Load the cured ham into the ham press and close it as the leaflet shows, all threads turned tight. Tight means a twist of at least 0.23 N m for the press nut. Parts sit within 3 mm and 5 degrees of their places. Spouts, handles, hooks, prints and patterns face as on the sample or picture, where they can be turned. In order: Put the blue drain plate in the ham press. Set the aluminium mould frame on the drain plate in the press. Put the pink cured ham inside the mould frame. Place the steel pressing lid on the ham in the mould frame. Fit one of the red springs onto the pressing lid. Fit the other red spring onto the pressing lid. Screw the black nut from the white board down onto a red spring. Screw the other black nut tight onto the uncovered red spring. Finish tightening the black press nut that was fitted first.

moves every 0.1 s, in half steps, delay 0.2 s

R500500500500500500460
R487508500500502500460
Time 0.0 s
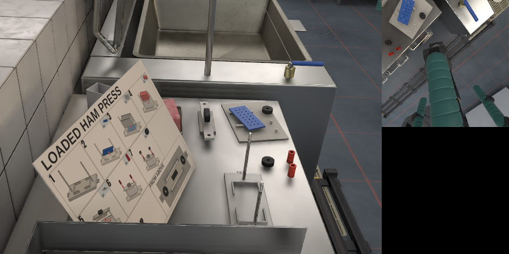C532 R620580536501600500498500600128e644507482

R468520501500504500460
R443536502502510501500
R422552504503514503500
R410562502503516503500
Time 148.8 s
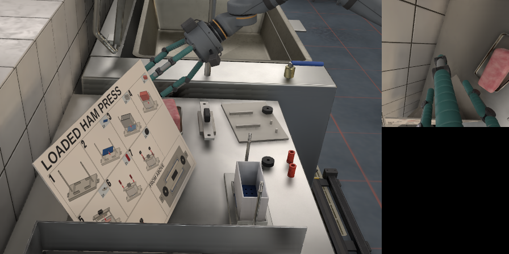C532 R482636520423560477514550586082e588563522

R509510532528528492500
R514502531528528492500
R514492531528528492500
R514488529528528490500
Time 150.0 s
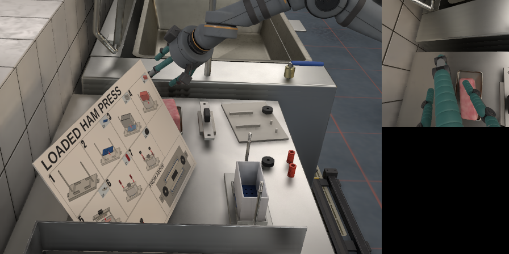C532 R486639538452570553571495570082e576566493

R530534478491506481500
R516518488495504490500
hold
hold
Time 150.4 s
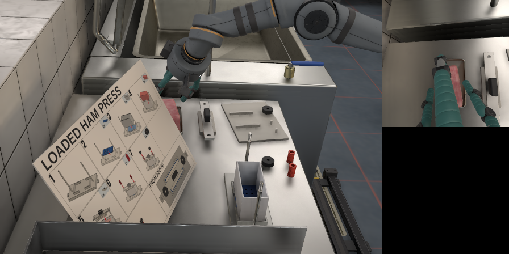C532 R493649532471581552575485565082e571576489

hold
R498520499
R496540499500498500500
R494546498
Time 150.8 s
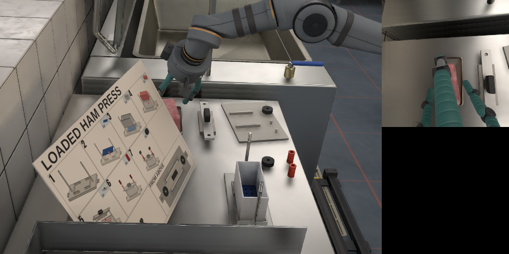C532 R494650532473582551575484564082e571577489

R498540499
R500522500
hold
R500500500500500500500
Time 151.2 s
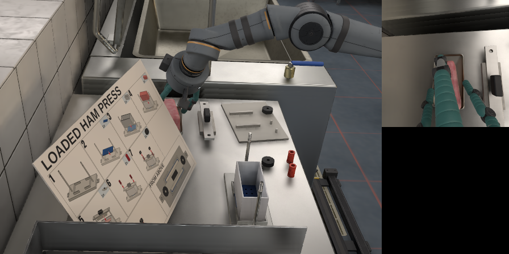C532 R493659532473582551574484565082e570582489

R500500500500500500470
hold
hold
hold
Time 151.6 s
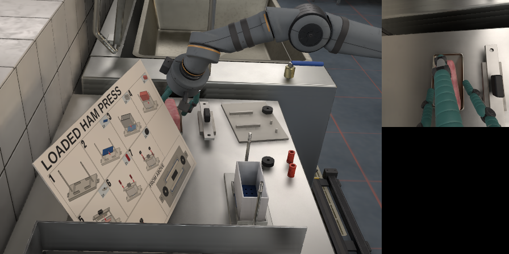C532 R493660532473582551574484565081e570583489

hold
hold
hold
R500500500500500500495
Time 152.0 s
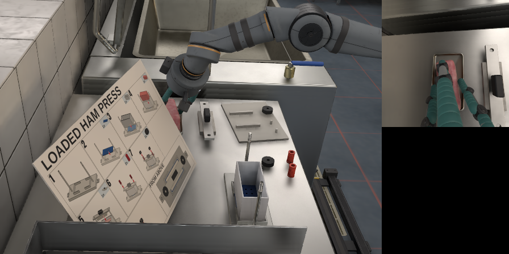C532 R493660532473582551574484565057e570583489

R500498500
R500488500
R500478500
R500480500
hold
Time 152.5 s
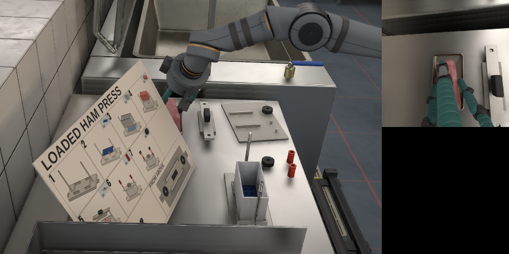C532 R493658532473582551574484565056e570582489

R500498500
hold
R502496494
R510490480
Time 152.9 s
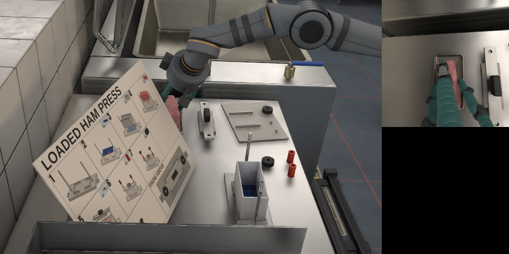C532 R493657532473582551574484565056e570581489

R522482461500502500500
R541474439
R560472424500504500500
R577474425501506498500
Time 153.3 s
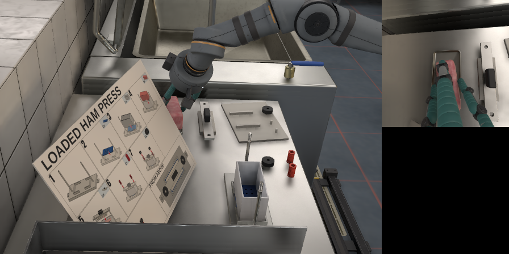C532 R496654526473582551575484565056e571576486

R587478432499506498500
R593486440499506498500
R597490448501508498500
R600494451501508498500
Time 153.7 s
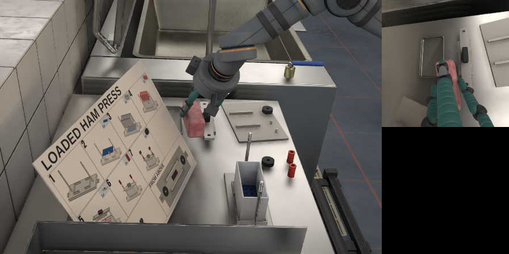C532 R513649510473581551576485563056e580558477

R600496451499508498500
R599498448499508496500
R594500443501506496500
R589504435501506498500
